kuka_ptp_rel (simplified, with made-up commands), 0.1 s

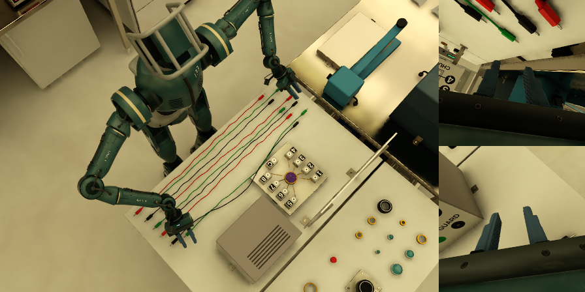R joints 70 70 -105 110 8 -48 -69, 519 -378 79, 76 -17 -62, -36 -91 -20, 35. L joints 65 102 -112 126 -14 -34 -57, 364 461 90, 77 15 -62, -37 90 -24, 36. Torso joints 490. Base. Camera 786 -447 1783, -27 25 -93, 69 72 -1

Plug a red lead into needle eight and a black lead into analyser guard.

R: PTP_REL {A1 -0.42, A2 -2.29, A3 1.26, A4 -0.40, A5 3.43, A6 -7.46, A7 3.26}
L: PTP_REL {A1 0.01, A2 -3.70, A3 0.14, A4 0.49, A5 4.39, A6 -9.74, A7 2.69}
